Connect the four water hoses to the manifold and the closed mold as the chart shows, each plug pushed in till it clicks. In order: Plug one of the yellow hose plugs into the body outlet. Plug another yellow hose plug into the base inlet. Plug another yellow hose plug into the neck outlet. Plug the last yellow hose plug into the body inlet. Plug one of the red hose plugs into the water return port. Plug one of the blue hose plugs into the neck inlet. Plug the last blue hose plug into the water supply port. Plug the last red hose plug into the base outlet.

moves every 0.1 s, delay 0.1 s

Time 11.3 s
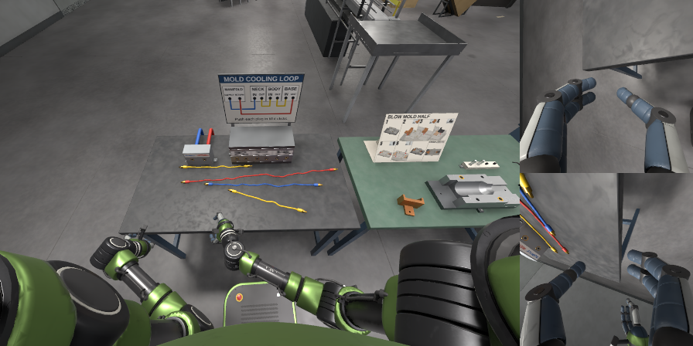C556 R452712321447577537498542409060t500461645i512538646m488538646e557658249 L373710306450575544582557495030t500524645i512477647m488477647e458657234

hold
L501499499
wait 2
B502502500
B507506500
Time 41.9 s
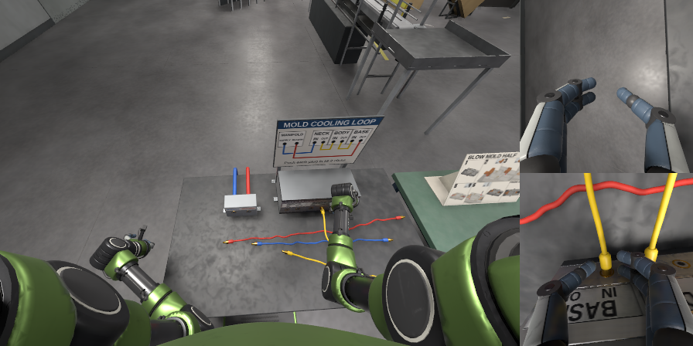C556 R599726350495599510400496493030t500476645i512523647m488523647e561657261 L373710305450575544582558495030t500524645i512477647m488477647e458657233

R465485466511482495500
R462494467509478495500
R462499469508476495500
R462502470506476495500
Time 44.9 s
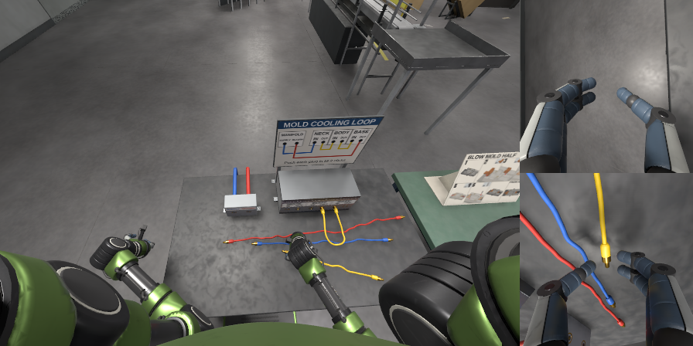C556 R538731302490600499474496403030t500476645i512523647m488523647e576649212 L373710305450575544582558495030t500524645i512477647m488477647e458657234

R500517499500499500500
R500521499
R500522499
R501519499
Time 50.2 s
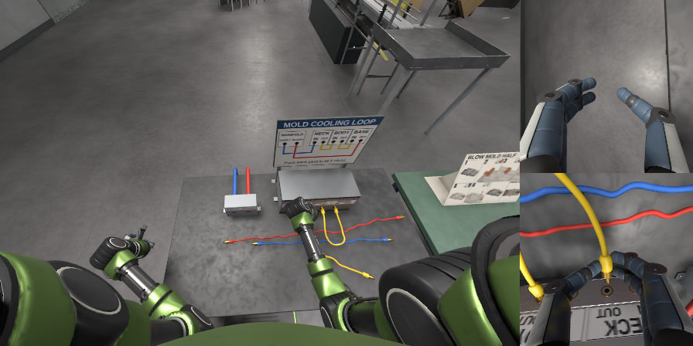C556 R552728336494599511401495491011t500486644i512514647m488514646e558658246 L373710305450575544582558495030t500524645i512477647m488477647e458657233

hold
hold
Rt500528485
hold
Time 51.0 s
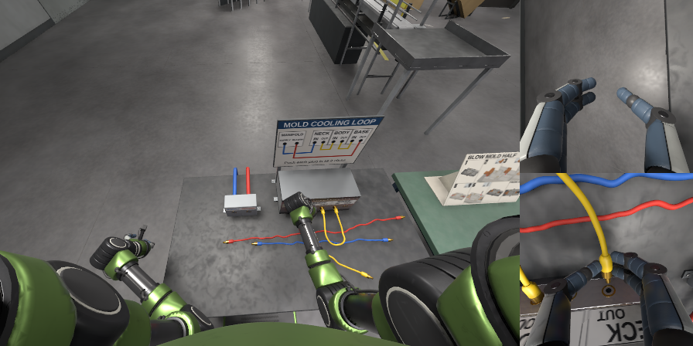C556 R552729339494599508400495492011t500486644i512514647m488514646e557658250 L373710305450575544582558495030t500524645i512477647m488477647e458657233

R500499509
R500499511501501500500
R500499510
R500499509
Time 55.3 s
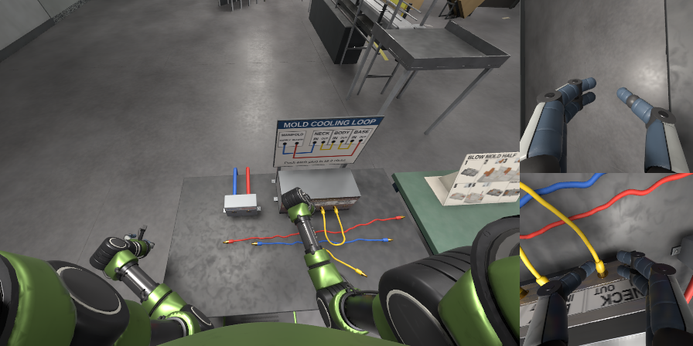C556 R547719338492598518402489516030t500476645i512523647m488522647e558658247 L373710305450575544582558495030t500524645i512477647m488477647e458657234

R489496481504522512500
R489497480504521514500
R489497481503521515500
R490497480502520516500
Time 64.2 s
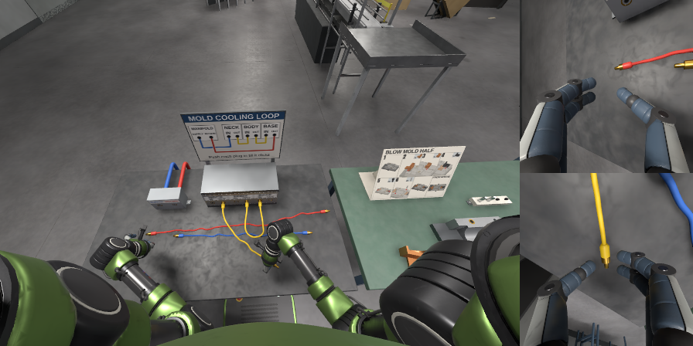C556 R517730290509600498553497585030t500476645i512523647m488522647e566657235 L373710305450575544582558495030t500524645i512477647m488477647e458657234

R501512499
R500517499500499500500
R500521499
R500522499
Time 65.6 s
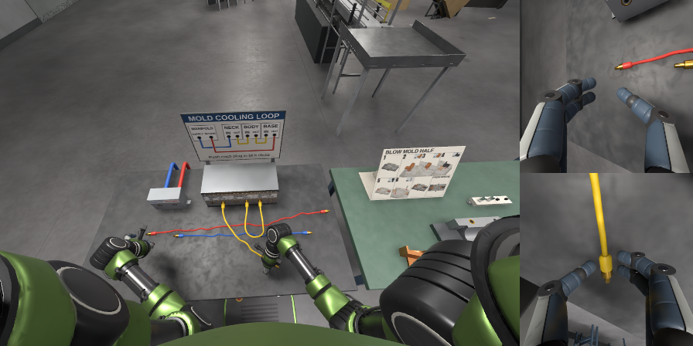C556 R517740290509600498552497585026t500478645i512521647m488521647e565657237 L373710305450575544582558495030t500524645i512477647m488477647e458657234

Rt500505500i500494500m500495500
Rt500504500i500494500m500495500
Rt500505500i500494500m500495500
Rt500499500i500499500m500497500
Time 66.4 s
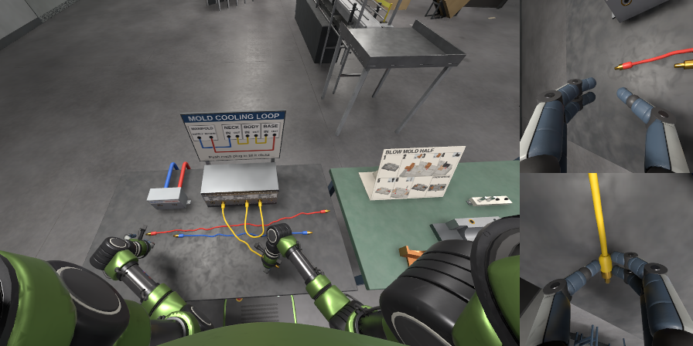C556 R517741290509600498552496585012t500485645i512514646m488514646e565657237 L373710305450575544582558495030t500524645i512477647m488477647e458657234

hold
Rt500528484
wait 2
R500495497
R500489495501500501500
R497480495505499505500
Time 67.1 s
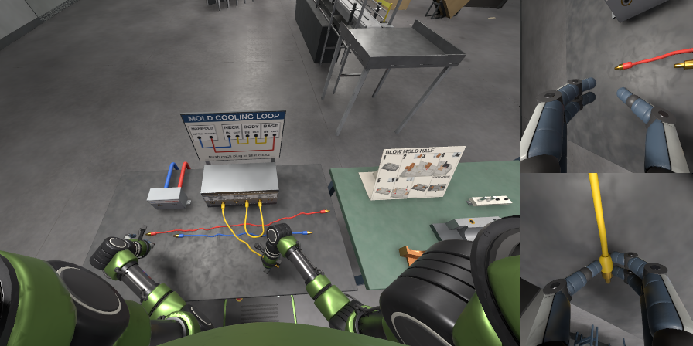C556 R517740290509600498552497585011t500486644i512514646m488514646e565657237 L373710305450575544582558495030t500524645i512477647m488477647e458657234

R494474497509497508500
R489475504513492510500
R485480511514487510500
R484486516514483508500
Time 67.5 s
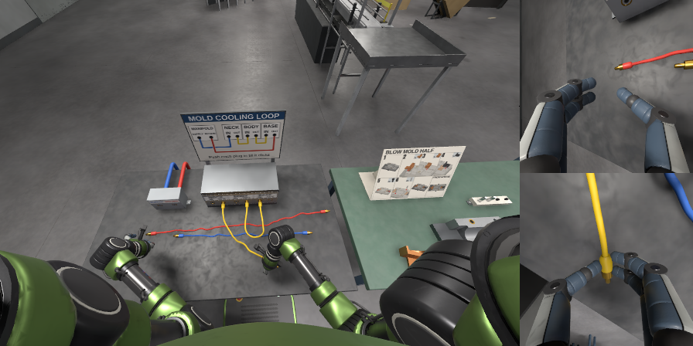C556 R514733290501600508548492587011t500486644i512514646m488514646e569656231 L373710305450575544582558495030t500524645i512477647m488477647e458657234

R484491517514480506500
R485494517514479504500
R486496517514479502500
R486497516514479501500
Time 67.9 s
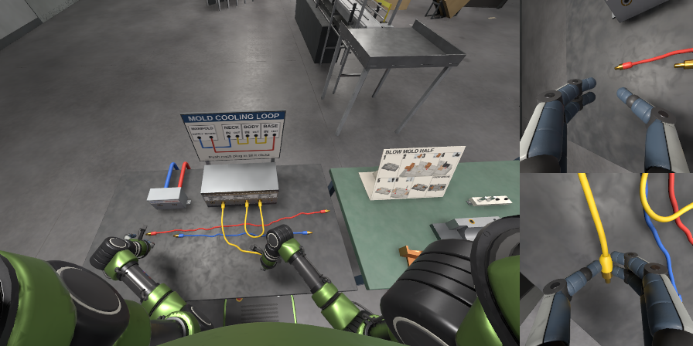C556 R509730295492597521532483593011t500486644i512514646m488514646e570656232 L373710305450575544582558495030t500524645i512477647m488477647e458657234

R487497516514479500500
R486497516514478500500
R486497517514478499500
R486498518514479498500
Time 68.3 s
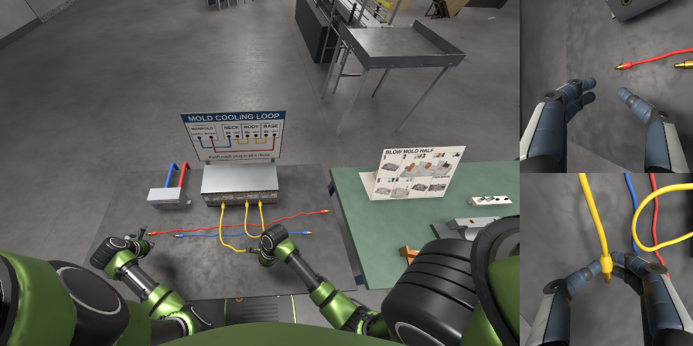C556 R504729302483592534507466594011t500486644i512514646m488514646e569656235 L373710305450575544582558495030t500524645i512477647m488477647e458657234

R486498518513479497500
R486498518513479496500
R486497518513478496500
R486497518512478495500
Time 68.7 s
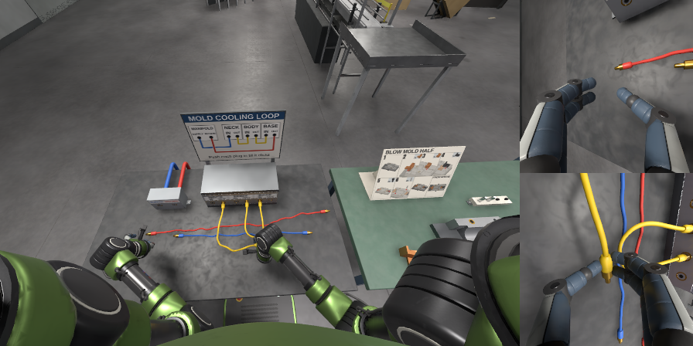C556 R500728307477588542486454588011t500486644i512514646m488514646e568657237 L373710305450575544582558495030t500524645i512477647m488477647e458657234

R486497518512478494500
R485497519511478493500t500527485i500474487m500475487
R485498519510478493500
R485497520509478492500
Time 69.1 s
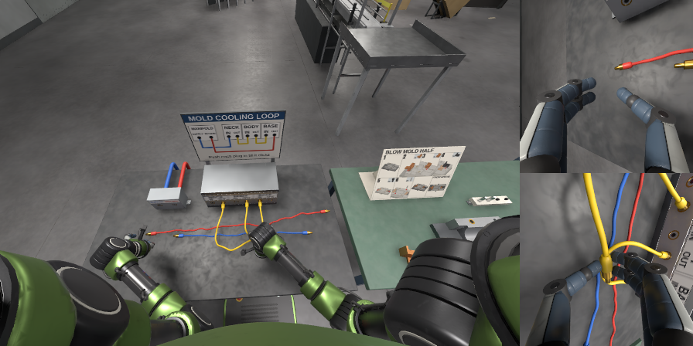C556 R495728314471583547463445575011t500486644i512514646m488514646e565657241 L373710305450575544582558495030t500524645i512477647m488477647e458657234

R485497520508478492500
R485497519507478491500
R485497519506477490500
R485497519505477490500
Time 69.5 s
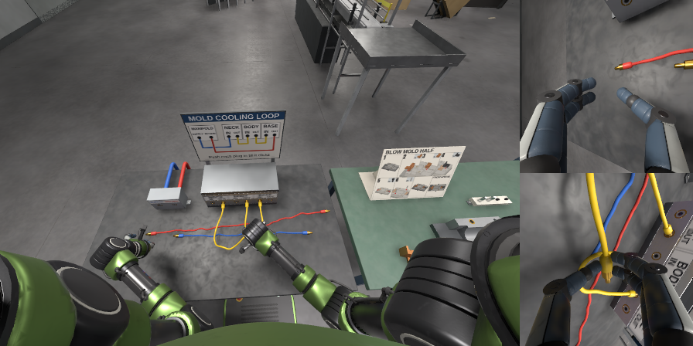C556 R490727320467582547441443557011t500486644i512514646m488513646e560658246 L373710305450575544582558495030t500524645i512477647m488477647e458657234

R485497520504477490500
R485497520503477490500
R485496520502477490500
R486496520501477490500
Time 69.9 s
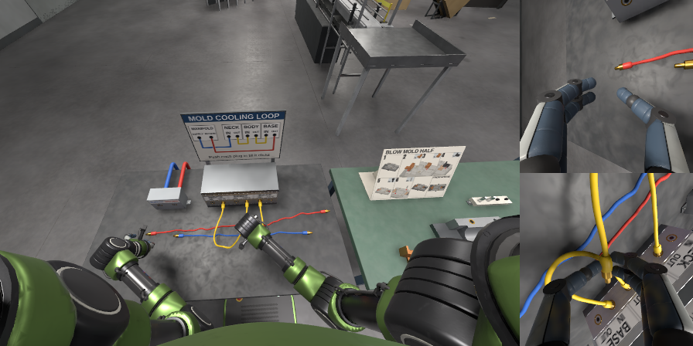C556 R484726327464583542423448536011t500486644i512514646m488513646e554658252 L373710305450575544582558495030t500524645i512477647m488477647e458657233

R486496519500477490500
R486497519498477490500
R486497520497477490500
R485498523495478489500
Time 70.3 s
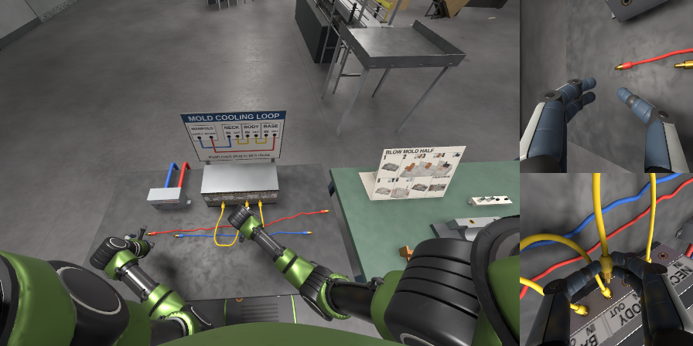C556 R479725333464587533411457514011t500486644i512514646m488513646e546657259 L373710305450575544582558495030t500524645i512477647m488477647e458657233

R485500526493480489500
R485505530490485488500
R487508531488490488500
R492509525490495491500
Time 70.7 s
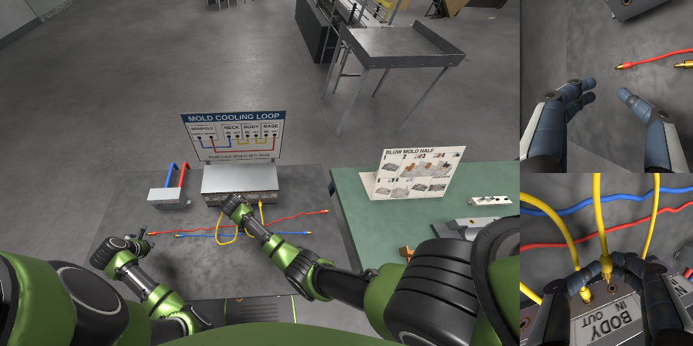C556 R474726341469593518405469495011t500486644i512514646m488513646e535652270 L373710305450575544582558495030t500524645i512477647m488477647e458657233

R496507517493498494500
R500504508
hold
hold
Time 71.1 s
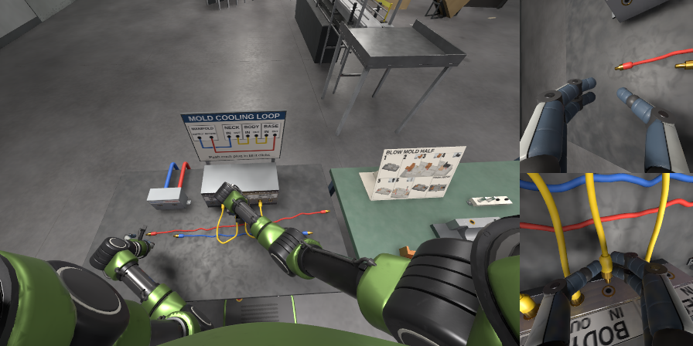C556 R472729347477597508403477494011t500486644i512514646m488513646e526645282 L374710305450575544582557495030t500524645i512477647m488477647e459657233

hold
hold
hold
hold
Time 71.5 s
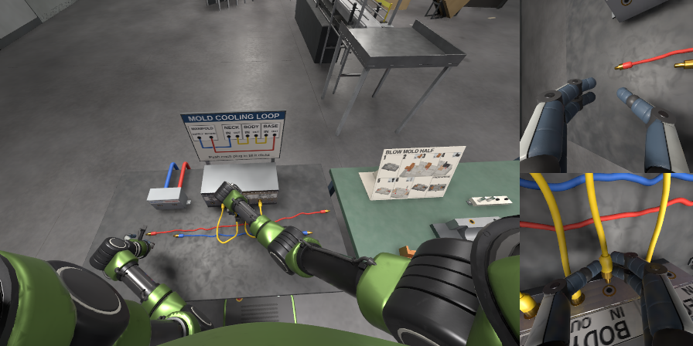C556 R472729348477597508403477494011t500486644i512514646m488513646e525645283 L373710305450575544582558495030t500524645i512477647m488477647e459657233

R501499502
R501499505
R501499509
R500500511501500500500t500527486i500474486
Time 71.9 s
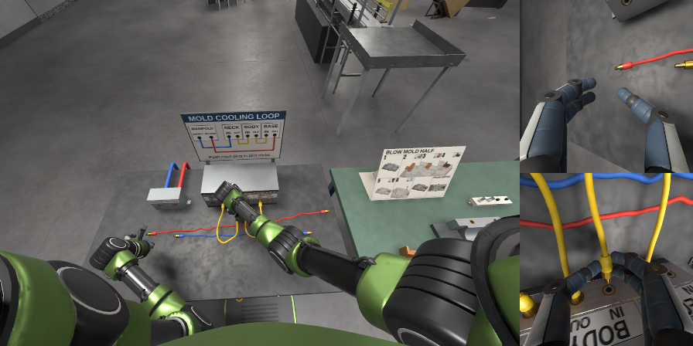C556 R472729349477597508403477494011t500486644i512514646m488513646e524644284 L373710305450575544582557495030t500524645i512477647m488477647e459657233

R500499511
R500499509
R500499507
R500499507
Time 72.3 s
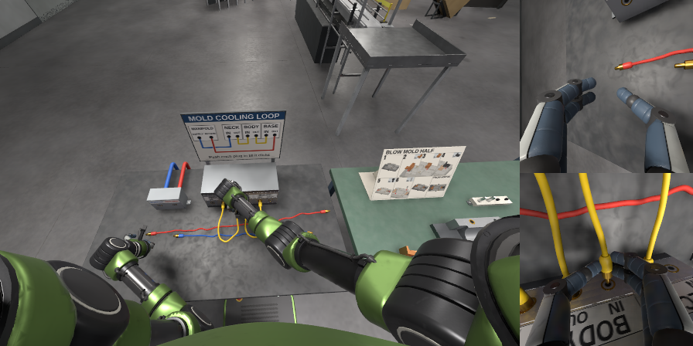C556 R472729352477597508403477494011t500486644i512514646m488513646e523642286 L373710305450575544582557495030t500524645i512477647m488477647e459657233

R500499509
R501499510
R500498512
R500498514
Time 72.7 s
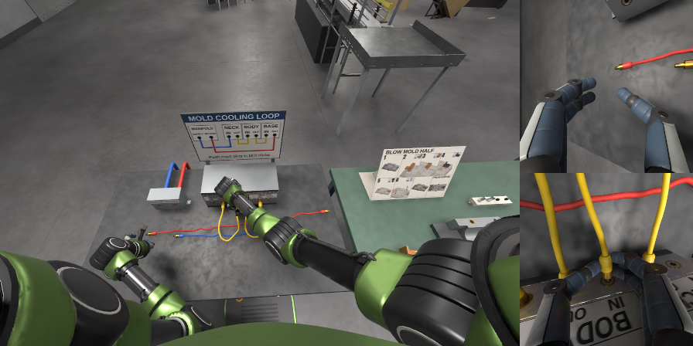C556 R472729355477597508403477494011t500486644i512514646m488513646e521640289 L373710305450575544582558495030t500524645i512477647m488477647e459657233

R500499515
R499498516
R499498515t500529483i500475488m500476488
hold
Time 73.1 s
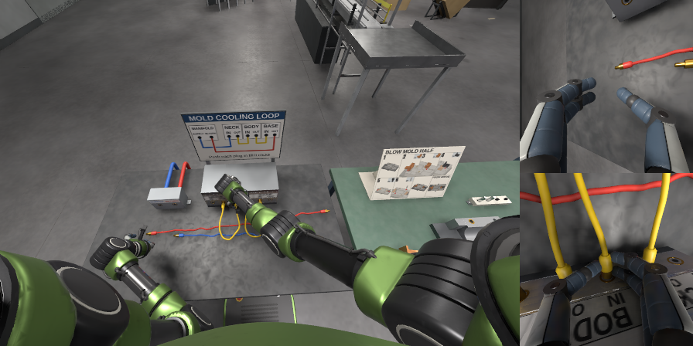C556 R472729358477597508403478493011t500486644i512514646m488513646e519637294 L373710306450575544582557495030t500524645i512477647m488477647e459657234

R500498506
R500498501
R500498497
R500498495
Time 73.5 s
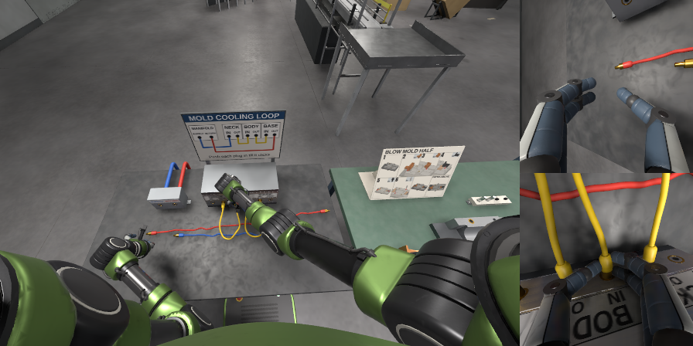C556 R471729359477597508403478493011t500486644i512514646m488514646e519637294 L373710306450575544582558495030t500524645i512477647m488477647e458657234

R501498495
hold
hold
hold
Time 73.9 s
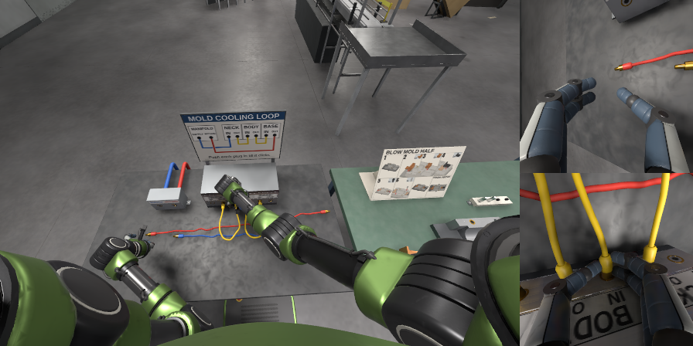C556 R472729356477597508403477494011t500486644i512514646m488514646e521639290 L373710305450575544582557495030t500524645i512477647m488477647e459657233

hold
hold
R500499498t500522489i500481492m500481492
R500499499t500508497i500493498m500493498
Rt500499500i500501500m500501500
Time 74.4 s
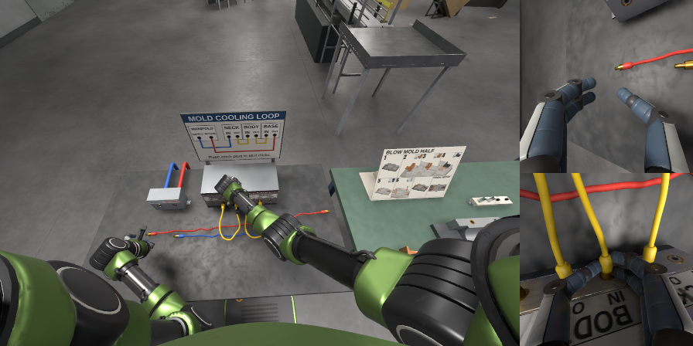C556 R472729356477597509403477494011t500486644i512514646m488514646e520639290 L373710305450575544582557495030t500524645i512477647m488477647e459657233

Rt500498500i500502500m500502500
R501500499t500498500i500503500m500503500
Rt500497500i500504500m500504500
Rt500493501i500507500m500507500
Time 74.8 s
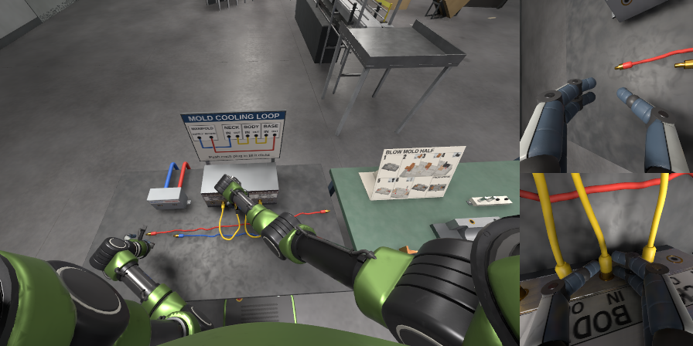C556 R471729357477597509403477494017t500482644i512516647m488516647e520638291 L373710305450575544582557495030t500524645i512477647m488477647e459657233

Rt500492501
Rt500496501
hold
hold
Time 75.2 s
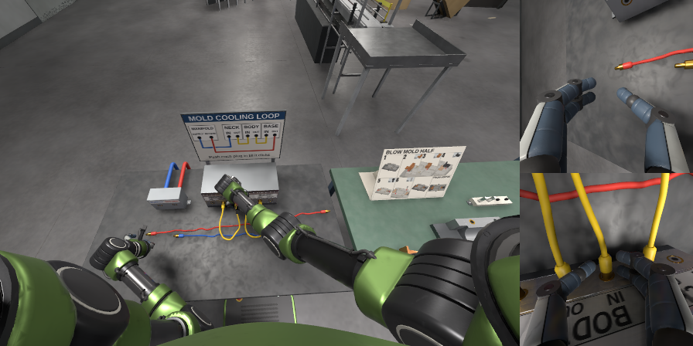C556 R472729357477597508403477494030t500476645i512523647m488523647e520638291 L373710305450575544582557495030t500524645i512477647m488477647e459657233

hold
hold
hold
R502499499
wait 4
R501492497 L500502501501501501500
R503485494 L500504504502503503500
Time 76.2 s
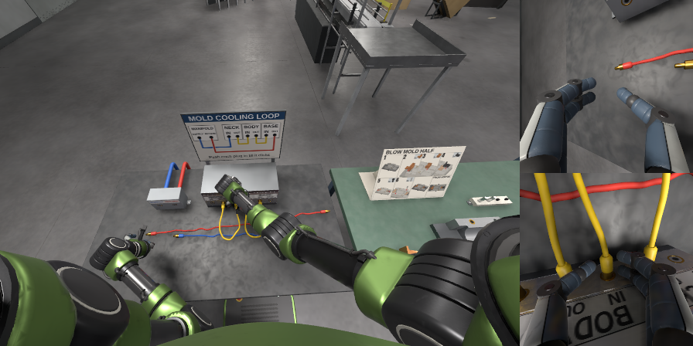C556 R472729357477597508403477494030t500476645i512523647m488523647e521639291 L373710305450575544582558495030t500524645i512477647m488477647e459657233

R513474488 L499508507502509503500
R528468482500502500500 L498510508500515502500
R545469478502505501500 L497510509497520501500
R559474475503509501500 L497511510493522501500
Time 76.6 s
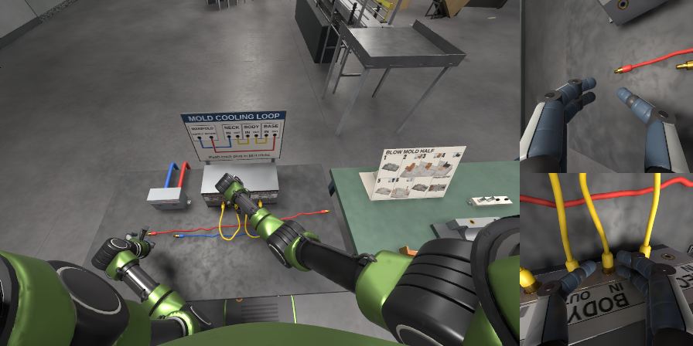C556 R475723354477597509403477494030t500476645i512523647m488523647e526644285 L373712307452573549580560490030t500524645i512477647m488477647e458657234

R567481475505514501500 L498510510491523501500
R571485475506517501500 L498510510489522501500
R572488475507520501500 L497509510487522501500
R572489475507522500500 L497509510485521501500
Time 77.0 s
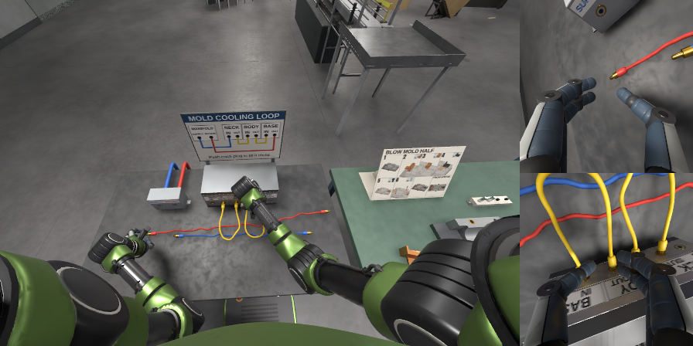C556 R494715347477596516403476505030t500476645i512523647m488523647e541654270 L372716311464577553573558465030t500524645i512477647m488477647e450658239

R572489475507523499500 L497509510484520502500
R572489476508523499500 L498509510484520502500
R572488476508523499500 L498508509483519502500
R571488475508523498500 L498507509483519502500
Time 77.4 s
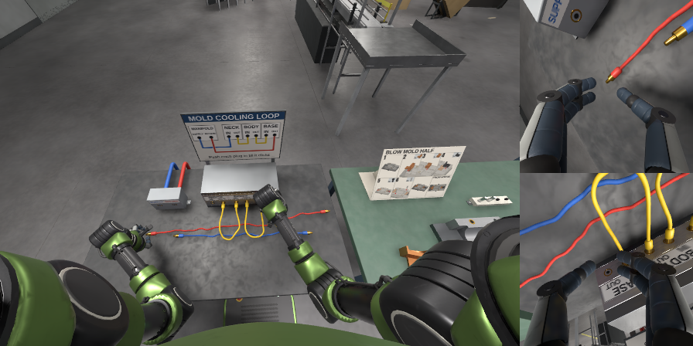C556 R517712340482594529407474527030t500476645i512523647m488523647e554658254 L371719314474585547561551440030t500524645i512477647m488477647e442658245

R570488475507523498500 L498507509482518502500
R570489475507522497500 L498507509482518502500
R570489476507522497500 L498508509482518502500
R570489476507523496500 L499508508482518502500
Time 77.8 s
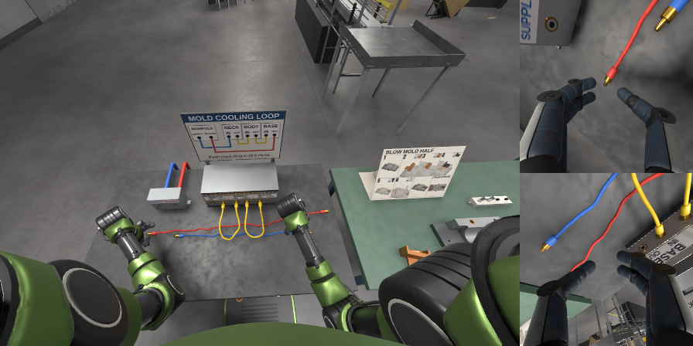C556 R540708333492591540416472547030t500476645i512523647m488523647e561657239 L370722317481592534546539420030t500524645i512477647m488477647e435656253

R570489476507523496500 L499508508482519502500
R570489476507523495500 L499508508482518501500
R570489476507523495500 L498509508483517500500
R570489477506523494500 L498511509484515498500
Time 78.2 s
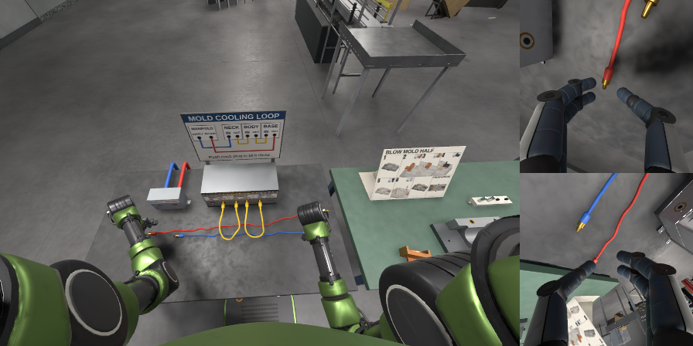C556 R563704326507588547429471564030t500476645i512523647m488523647e562655227 L369726319485597518527521406030t500524645i512477647m488477647e429654262

R570489477506523494500 L499512507487510497500
R570489477506523494500 L499511505491506496500
R570489477505523494500
R570489477505524493500
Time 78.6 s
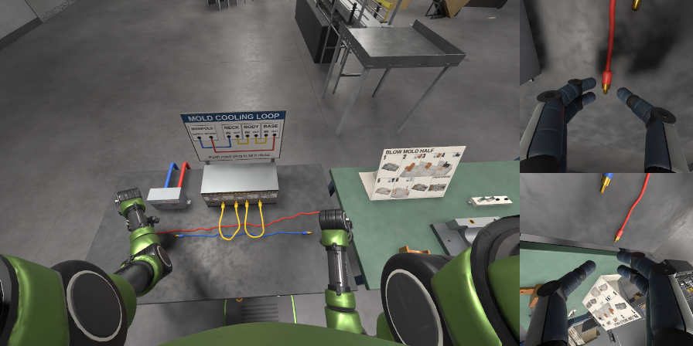C556 R586701320523584549446469578030t500476645i512523647m488523647e555654220 L369730322490599504514506401030t500524645i512477647m488477647e423649271

R570489477504524493500
R570489477504523493500
R571489478504521493500
R571489478503519493500
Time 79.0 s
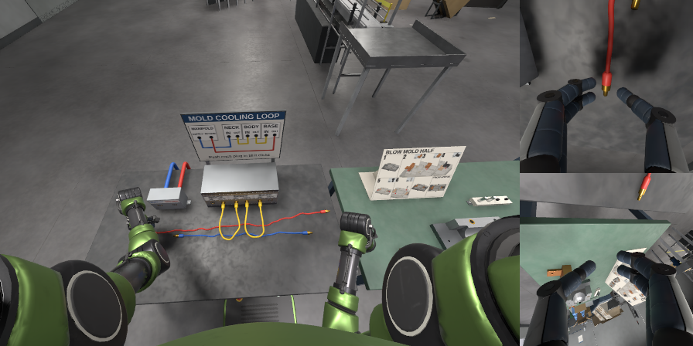C556 R609697313541579545466468588030t500476645i512523647m488523647e548654223 L369730322491600503513504401030t500524645i512477647m488477647e422648273

R568490479502515495500
R563490480501511496500
R550492484
R536494488
